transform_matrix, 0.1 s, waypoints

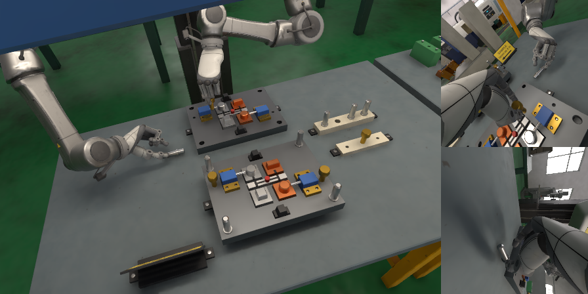R 477 -256 39, 5 75 -66, -100 8 1, 21, tips 14 25 134, 17 76 136, 7 47 80, -11 43 72. L 395 -73 124, 0 0 -100, -92 40 0, 9, tips 16 -32 134, 17 -66 136, 7 -49 67, -12 -47 60. Base. Camera 1077 -161 643, -67 9 -74, 26 96 -11
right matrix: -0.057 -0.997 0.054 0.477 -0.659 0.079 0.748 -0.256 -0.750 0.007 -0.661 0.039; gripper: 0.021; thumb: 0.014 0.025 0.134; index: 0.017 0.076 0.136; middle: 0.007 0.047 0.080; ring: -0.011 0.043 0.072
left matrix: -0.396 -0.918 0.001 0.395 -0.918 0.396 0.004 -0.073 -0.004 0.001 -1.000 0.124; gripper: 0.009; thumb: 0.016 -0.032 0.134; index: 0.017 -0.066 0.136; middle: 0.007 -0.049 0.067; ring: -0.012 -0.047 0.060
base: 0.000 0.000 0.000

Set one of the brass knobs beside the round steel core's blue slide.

right matrix: -0.057 -0.997 0.055 0.477 -0.659 0.079 0.748 -0.255 -0.750 0.007 -0.662 0.040; gripper: 0.020; index: 0.016 0.076 0.136; middle: 0.006 0.047 0.080; ring: -0.011 0.043 0.071
left matrix: -0.395 -0.919 -0.002 0.372 -0.919 0.395 0.001 -0.114 0.000 0.002 -1.000 0.120; gripper: 0.000; thumb: 0.021 -0.066 0.120; index: 0.023 -0.034 0.121
base: 0.001 0.000 0.000
